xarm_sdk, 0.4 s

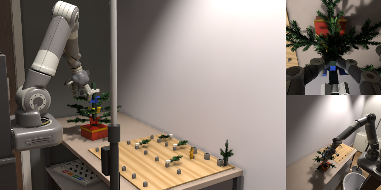R 441 408 1012, 35 14 -93, -21 98 8, 6, tips 0 -17 175, 30 94 176, 0 13 177, -30 96 176. Base. Camera -204 -1408 1436, 48 85 -21, 87 -49 1
arm.set_servo_cartesian([441.5, 408.2, 1011.8, 175.3, 21.5, -169.8])
arm.set_gripper_position(36)
arm.move_thumb(0.0, -16.8, 174.5)
arm.move_index(30.3, 94.4, 175.9)
arm.move_middle(0.0, 12.9, 176.9)
arm.move_ring(-30.3, 95.6, 176.2)
base.move(0.0, 0.0, 0.0)

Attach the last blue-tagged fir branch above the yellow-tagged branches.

arm.set_servo_cartesian([442.0, 407.6, 1012.1, 175.6, 21.4, -169.8])
arm.set_gripper_position(87)
arm.move_thumb(0.0, -22.1, 174.7)
arm.move_index(30.3, 94.4, 175.8)
arm.move_middle(0.0, 18.0, 177.4)
arm.move_ring(-30.3, 95.2, 176.3)
base.move(-0.1, 0.0, 0.0)
